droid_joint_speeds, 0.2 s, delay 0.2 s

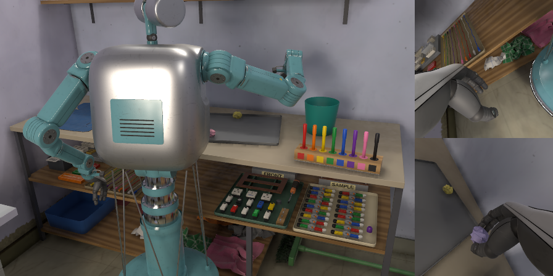R joints 47 57 -18 83 69 -73 -14, 566 -455 931, 0 0 -100, 96 29 0, 34, tips 15 21 124, 24 69 125, 6 71 125. L joints -45 24 -1 105 10 -27 15, 111 323 564, -26 0 -97, -97 0 26, 46, tips 15 -16 124, 21 -77 125, 4 -77 125. Torso joints 269. Base. Camera -1258 -467 1456, 91 19 -38, 19 -98 -4

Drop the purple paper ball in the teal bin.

[0.32, 0.13, 0.07, -0.65, 0.10, -0.17, -0.48, 0.82, 0.003, 0.005, -0.004, 0.000, 0.000, 0.000, 0.000, 0.000, 0.000, 0.00, 0.00, 0.00, 0.00, 0.00, 0.00, 0.00, 0.52, 0.000, 0.000, 0.000, 0.000, 0.000, 0.000, 0.000, 0.000, 0.000, 0.000, 0.000, 0.000, 0.00]
